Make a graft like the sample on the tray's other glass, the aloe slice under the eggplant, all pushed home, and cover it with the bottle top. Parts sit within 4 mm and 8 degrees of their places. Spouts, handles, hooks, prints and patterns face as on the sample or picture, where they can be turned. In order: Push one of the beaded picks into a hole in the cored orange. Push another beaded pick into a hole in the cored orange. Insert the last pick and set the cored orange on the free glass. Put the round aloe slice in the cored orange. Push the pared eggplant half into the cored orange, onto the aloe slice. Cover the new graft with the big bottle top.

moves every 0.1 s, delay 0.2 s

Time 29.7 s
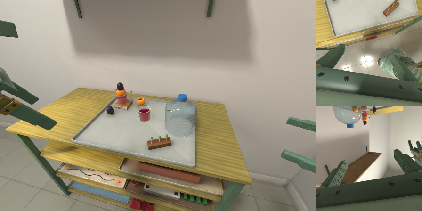C532 R579555305425507565436517425110e607604221 L433541309520590539576510436110e372533257 E494533

hold
B501500499
B504500495
R500500500 L500500500 B508501491
B513501486
B517501482
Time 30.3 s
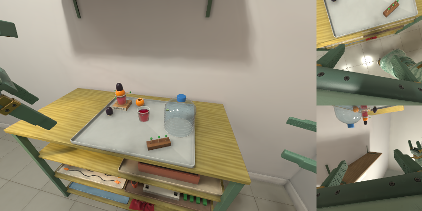C532 R579555305425507565436517425110e607604221 L433541309520590539576510436110e372533256 E494533

B520502478
B523502475
B525501472
B527501469
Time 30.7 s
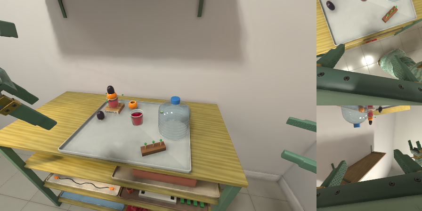C532 R579555305425507565436517425110e607604221 L433541309520590539576510436110e372533254 E494533

B530502467
B531502467
B531502466
B530502466
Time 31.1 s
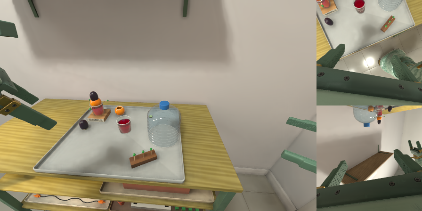C532 R579555305425507565436517425110e607604221 L433541309520590538576510436110e372533257 E494533

B530502467
B529502468
B527502470
B525502473
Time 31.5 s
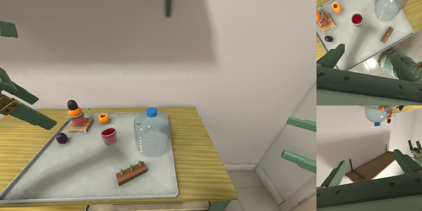C533 R579555305425507565436517425110e607604221 L433541309520590538576510436110e372533257 E494533

B522501476
B518501479
B515501483
B511501488
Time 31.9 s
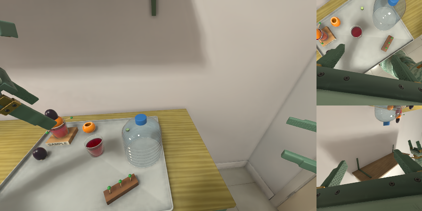C533 R579555305425507565436517425110e607604220 L433541309520590538576510436110e372533257 E494533

B507501492
hold
hold
hold
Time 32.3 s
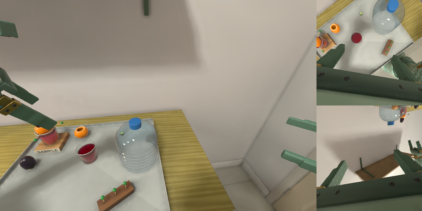C533 R579555305425507565436517425110e607604221 L433541309520590538576510436110e372533257 E494533

hold
hold
E507503
E530514
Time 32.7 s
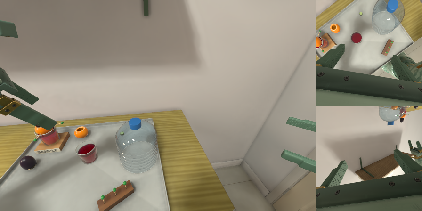C533 R579555305425507565436517425110e607604221 L433541309520590538576510436110e372533257 E494533

E561529
E589542
E601548
E592543
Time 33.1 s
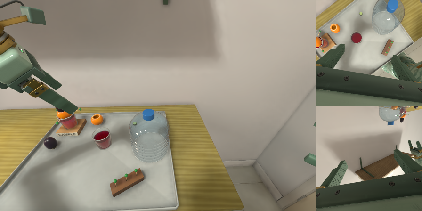C540 R597552283445507583419517445110e602601194 L458539325530590532556510418110e385530291 E510540

E564530
hold
hold
hold
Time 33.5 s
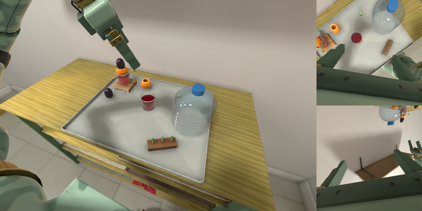C547 R608550257469507595407517468110e589599170 L485536334537590523533510406110e406527321 E525547

hold
hold
hold
R496502502500499498495 L500503503500502501497
R491504506499497496488 L500507507501505502494
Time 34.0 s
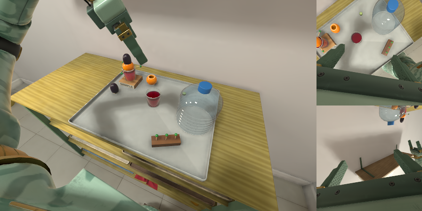C547 R608550256470507595406518469109e588599169 L486536335537590522531510406109e407527323 E526548

R484509511499493492500 L501513513502509504500
R478513516498491489494 L501518518503512506497
R476517520498490487500 L501521522503515507500
R476518521498489486494 L500523525503516508497
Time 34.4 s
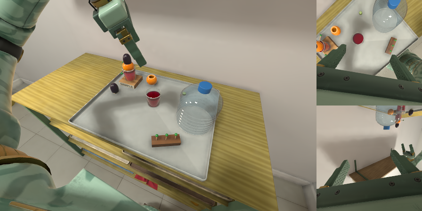C547 R602553261463513592412527461092e590598169 L487541340534592520518514403101e407529323 E526548

R476520523498488485500 L500523525503516508500
R478521524498488485494 L500522525504517508497
R479521523498489485500 L500522525504517508500
R479521523497489485494 L500522525504516508497
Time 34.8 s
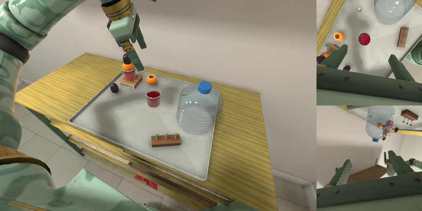C547 R590564272450526583431545444080e598594171 L487553353527595516487520403095e409530325 E526548

R478520523497488485500e525488520 L500522525503516508500
R478519523498488486494 L501521527503516507497
R476518522498489486500 L502521527504516507500
R474517521498489485494 L502520526504516508497
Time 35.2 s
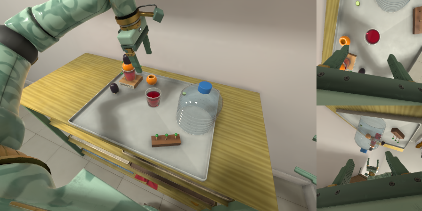C547 R582572281444539573450555433068e608589180 L487562363520597514464521409089e414531327 E526548

R473516519498489485500 L502520526504516508500
R472515518498489485494 L503520527504517508497
R470514517498488485500e508496542 L504520527503517508500
R469513516498488485494e504497546 L504520527503516508497
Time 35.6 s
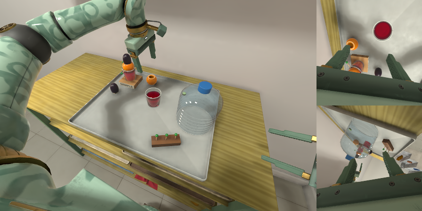C547 R570580290444554562476561424056e616584194 L488571375512598515440519422083e422532330 E526548

R468511514498488485500e502496547 L504521526504516507500
R467510513498489485494e499494548 L504522525504517507497
R467509512498489485500e495492548 L504522524504517508500
R467509511498488485494 L504524524504516508497
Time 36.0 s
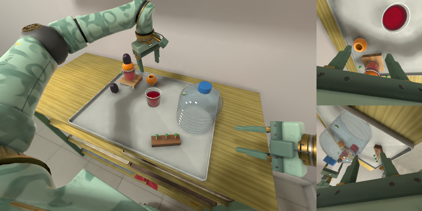C547 R554586297449571549507560420044e617582215 L490582389503598518418513444077e432533332 E526548

R467509510498488486500 L504525522504516507500
R467508509498489486494 L503527519504516507500
R466507509498489485500 L502527517503515507500
R466508508498489485494 L501525513503514506500
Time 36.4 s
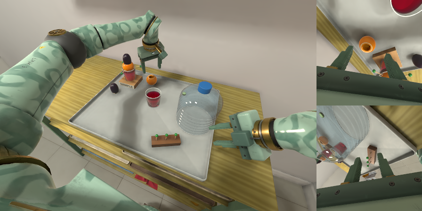C547 R540591302458583538534553422032e612577236 L491594398497597523406505467074e442537334 E526548

R467508508498488486500 L500519509503510504500
R468508508498488486500e476474542 L499512505502505503500
R470510507498490487500e477469538 L500505502501502501500
R474511507498491488500e476474531
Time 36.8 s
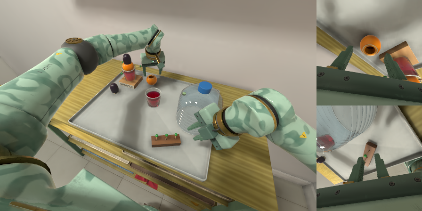C547 R525595306472592528558540429026e602567256 L491602402494596526402500479074e447541333 E526548

R482509505499493492500e481486520
R490507502500496496497
R497504501500498498497 L501499499
R499500500500500500500
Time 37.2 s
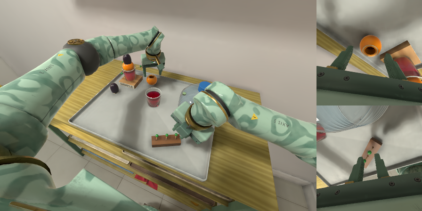C547 R518599308480595525568531433023e594560266 L491602402494596526402500479074e447541333 E526548

hold
hold
hold
hold
R500504500 L499507501
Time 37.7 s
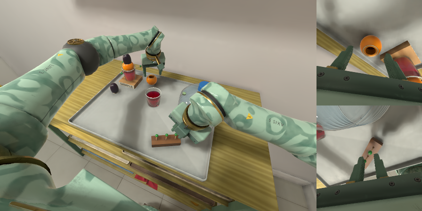C547 R518599309480595525567532433023e593560266 L491602402494596526402500479074e447541333 E526548

R499509501e500500499 L497515503
R499513502e500498500 L496522505
R499514503500500500497 L496525506500500500497
R499511502 L497521504
R499505501500500500497 L498512503500500500497
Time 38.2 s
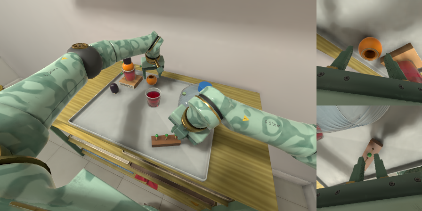C547 R518604310480595524567531433020e593560266 L490611404494596526402500479072e450547333 E526548

R499502500 L500504501
R499500499500500500497 L500501499501500500497
hold
R500499500501500500497 L499499500500500500497
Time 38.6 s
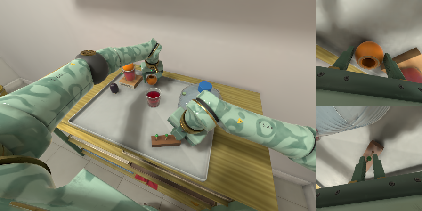C547 R518606310480595524567531433014e593561266 L489615405494596526402500479066e452549332 E526548

L500499500
R500500499500500500497 L501499499500500500497
hold
L499499500500500500497
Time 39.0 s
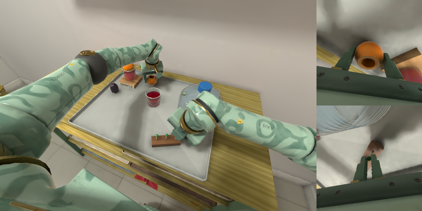C547 R518606310480595525567532433010e593561266 L489615405494596526402500479062e452549332 E526548

hold
hold
L500500499500500500497
hold
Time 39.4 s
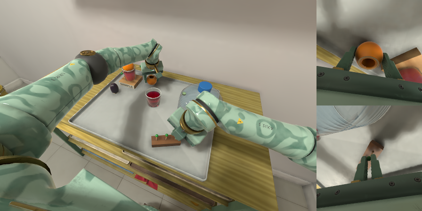C547 R518606310480595525567532433010e593561266 L489615405494596526402500479059e452549332 E526548

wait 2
R500495499 L501493499499500499500
R500488500500499500500 L503486496498500497500
R501478502501498503500 L507475490496501493500
R501468503503497506500 L513466482494502490500
R503459507505496510500 L519464471492502487500
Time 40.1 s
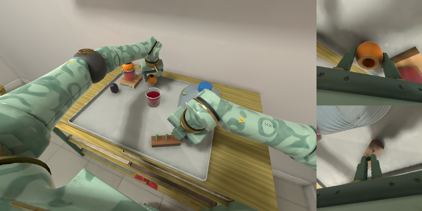C547 R518601310478594525568533434010e594559266 L491609403500597523402504480059e448546333 E526548

R505455511506494513500e516498490 L524467462490502484500
R508454516507493515500e515502488 L526472456489502483500e473502498
R511455520508493516500e514503488 L526476452489502483500
R513457523508493516500e511504490 L524480450490502484500
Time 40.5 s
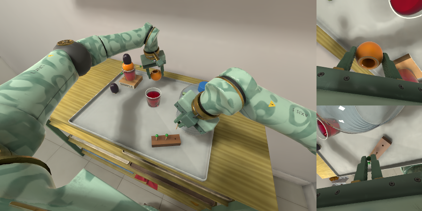C547 R520582315459586531565551444010e600557262 L501595388522597510405524481059e437542333 E526548

R515459526508493516500 L522480448490502484500
R517464530508493516500 L520480446489502483500
R518470532508493516500 L518480447489503483500
R516478532507494515500 L517480450489503484500
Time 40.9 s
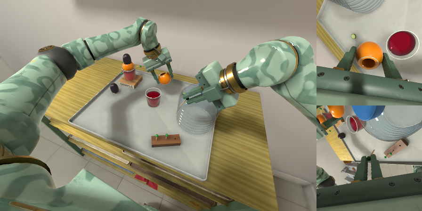C547 R526565325439572534557569456010e603557259 L510587369542591497411541479059e426547330 E526548

R511488528506496512500 L516480456490502486500
R504497520504497508500 L512484466493501489500
R499503510 L507489479496501493500
R498502504501500501500 L503494490497501496500
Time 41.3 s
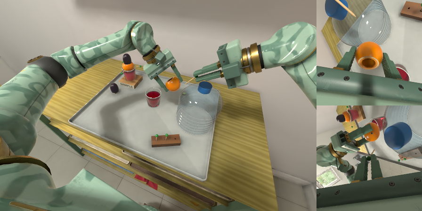C547 R532557338423554535545584468010e601559261 L517579348561578484421556475059e420552328 E526548

hold
R500500499
hold
hold
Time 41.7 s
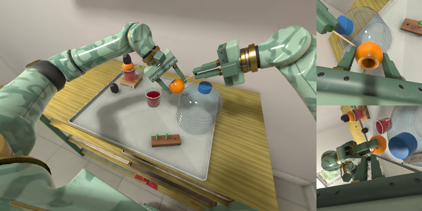C547 R532558340422552535543585469010e600560261 L518577345564574481424559474059e419553327 E526548

L500499499
hold
R500499499 L500499498
hold
L500499499
hold
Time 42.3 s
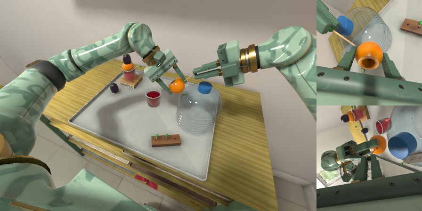C547 R532558340422552535543585469010e600560261 L518577344564574481424559474059e419553327 E526548

hold
R502501499499499501495
R504504499499498502495
R502505499499499502495
R498506500
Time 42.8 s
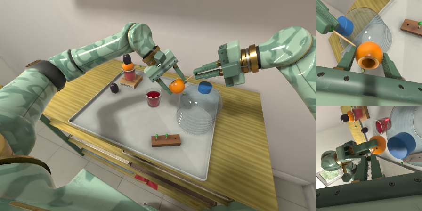C547 R533559340421552533543585469009e600561261 L519577344564574481424559474059e419553327 E526548

R496505500
R497503500
R498501500
hold
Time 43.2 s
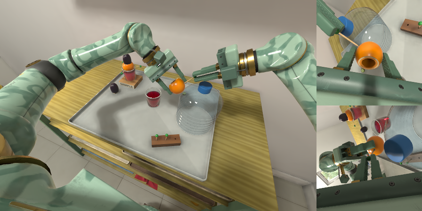C547 R532561340421551533542585469009e599562261 L519577344564574481424559474059e419553327 E526548

hold
hold
R498502500
R496504501
R494506501
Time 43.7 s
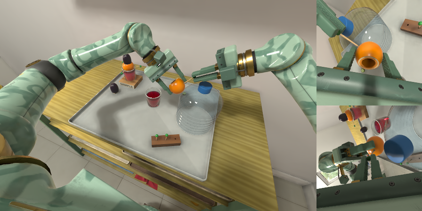C547 R531562340421551533542585469009e599562261 L518577344564574481424559474059e419553327 E526548

R493507501
R494507501
R493507500
R494506500
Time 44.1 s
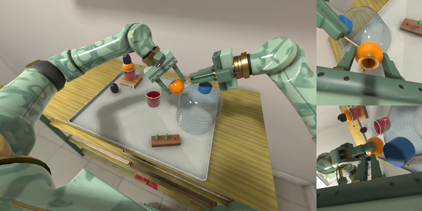C547 R530564341421551533542585469009e598563261 L518578345563575481423558473060e419553327 E526548

hold
R494505500499499500500
hold
hold
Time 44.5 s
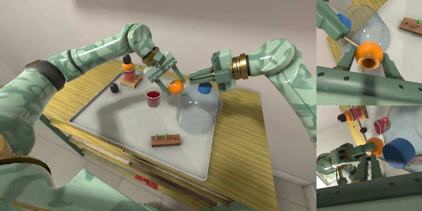C547 R529564341421551533542585469009e598564261 L518578345563575481423558473060e419553327 E526548

R497501498
R500499497
R501497497
R502496498
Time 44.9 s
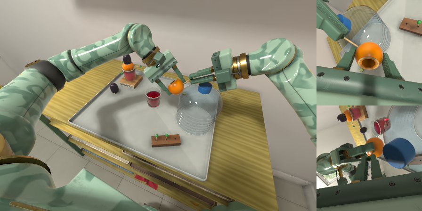C547 R530564341420551533542585469009e598563261 L518577344563575481423558474060e419553327 E526548

R501496498
hold
hold
hold
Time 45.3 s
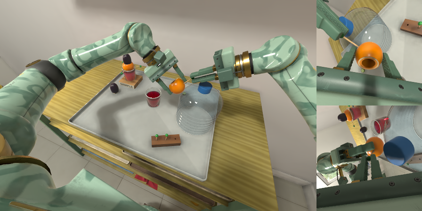C547 R530563340420551533542585469009e599562261 L519576344564574481424559474059e419553327 E526548

R498502500
R496505500e495506501
R493507501
R491510501
R490511501
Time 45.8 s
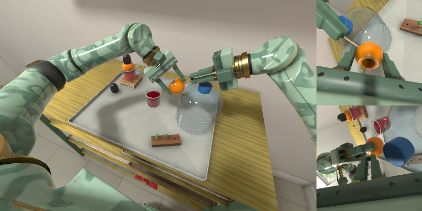C547 R529564341420551533542585469009e597564261 L518577345563575481423558473060e419553327 E526548

R490511501
R490509500
hold
L506491498500500497507
